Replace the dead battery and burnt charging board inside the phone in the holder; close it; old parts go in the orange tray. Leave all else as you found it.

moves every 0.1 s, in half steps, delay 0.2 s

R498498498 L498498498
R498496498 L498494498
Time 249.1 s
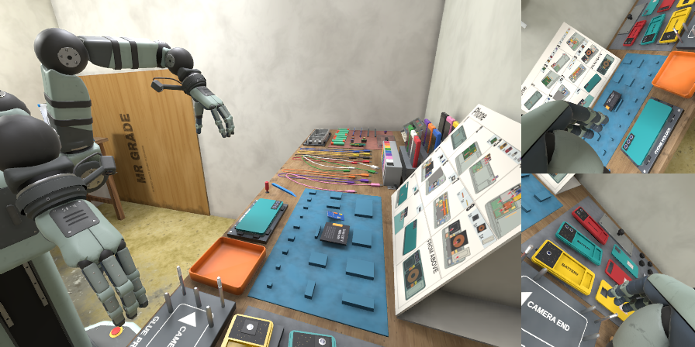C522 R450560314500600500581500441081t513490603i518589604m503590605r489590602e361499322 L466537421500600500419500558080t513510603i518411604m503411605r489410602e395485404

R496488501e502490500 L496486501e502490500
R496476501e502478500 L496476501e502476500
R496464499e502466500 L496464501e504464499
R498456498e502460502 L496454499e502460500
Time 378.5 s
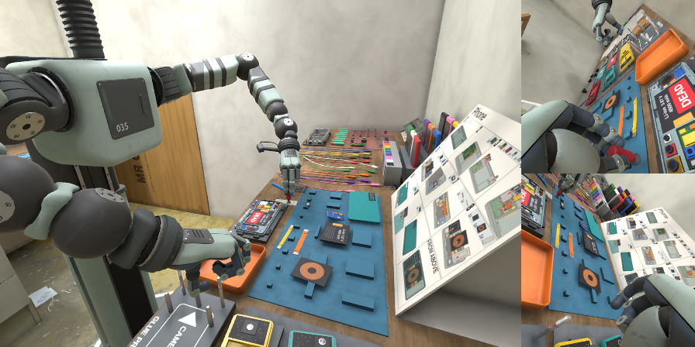C522 R482571326518598509587479545029t513511591i513567591m506537562r492534555e403481295 L511580411500596474492526596004t512469604i519452605m505452605r491464547e489496498

L436498463520468497500
L439500465518470500500
L451500472514476499500
L463500480512482499500t501490497i499504498m499507497
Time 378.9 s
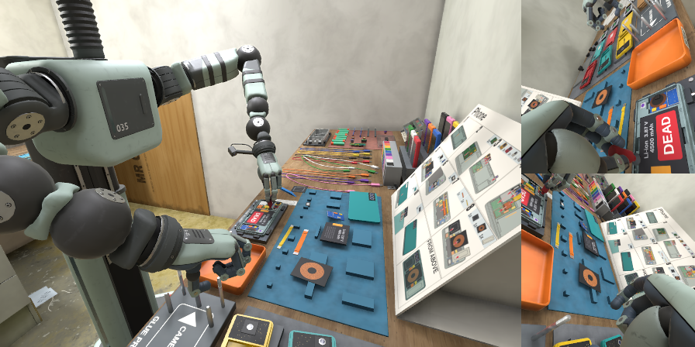C522 R482571326519598509587479545029t513511591i513567591m506537562r492534555e403481295 L498580403505599488471513595004t512469604i520453605m505452605r491464547e492491488

L479498488508490498500t501491497m499506497
L493498497502496500500t501492497m500506497
Lt501492498
hold
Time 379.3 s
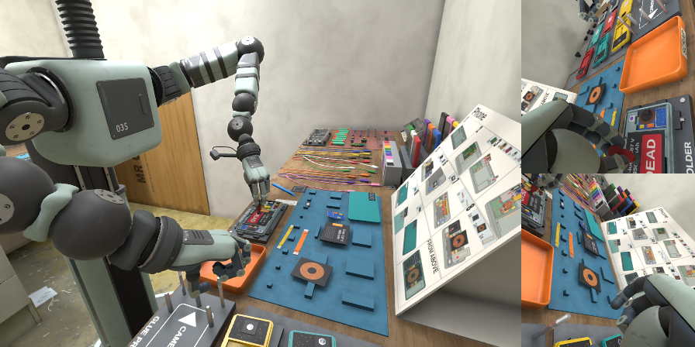C522 R482571326518598510587479545029t513511591i513567591m506537562r492534555e403481295 L494580400507600495463508593004t512469604i520453605m505452605r491464547e493487479

hold
hold
L502508500502500500500
L504516501
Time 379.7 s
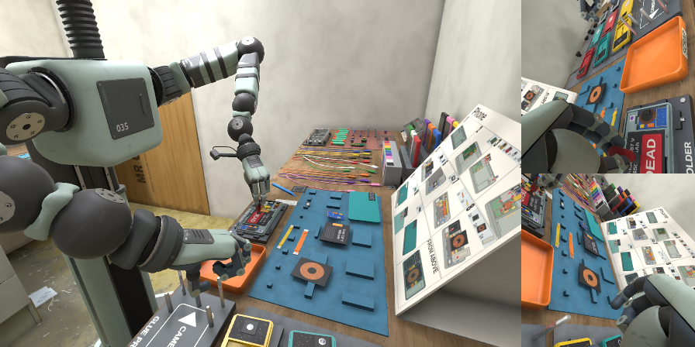C522 R482571326519598510587479545029t513511591i513567591m506537562r492534555e403481295 L494580401507600494463508592005t512470605i520453604m506452605r491464547e493487480

L503518503
L501516504
hold
Lt501490497
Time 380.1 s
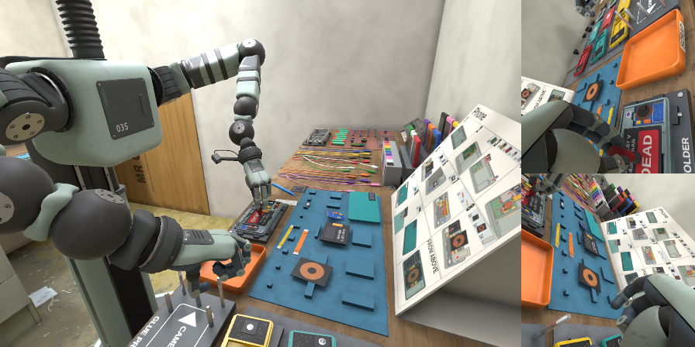C522 R482571326518598510587479545029t513511591i513567591m506537562r492534555e403481295 L495583401507600495463507593005t512470605i520453604m506452605r491464547e494490479

L498496502t501489497
L498488502t501487496i499505499m499507497
L498478502t501489496i499504498m499506497
L498474502t501491497i499504498e494484510
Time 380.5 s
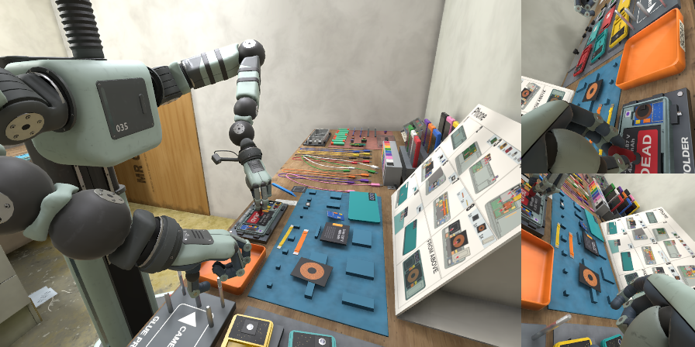C522 R482571326518598510587479545029t513511591i513567591m506537562r492534555e403481295 L495583401507600495463507593004t512469605i520452605m505452605r491464547e494489479

L498480502t501492497e497494503
Li499504499e498496502
L498496500m500505498
Lt500490497i499505499m500506498
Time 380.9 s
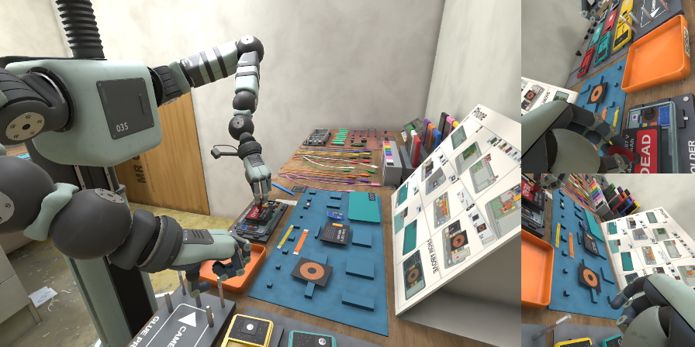C522 R482571326519598510587479545029t513511591i513567591m506537562r492534555e403481295 L495579401507600495463507593005t512470605i520452604m505452605r491464547e493487480

Lt500489496m500506497
Lt501488496i498506498m500507497
hold
hold
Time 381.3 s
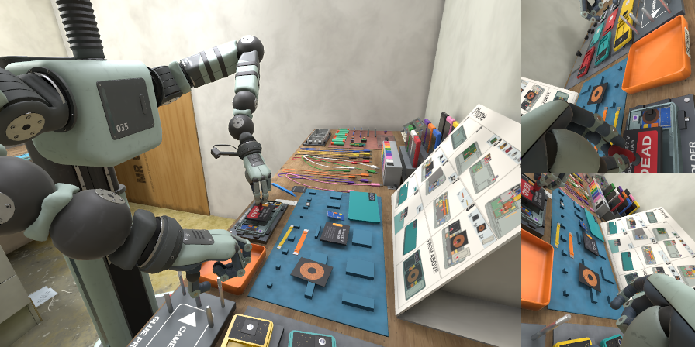C522 R482571326518598510587479545029t513511591i513567591m506537562r492534555e403481295 L495579401507600495463507593004t512469604i520453605m505452605r491464547e493486480

hold
hold
L491498488
L481498471500502502500
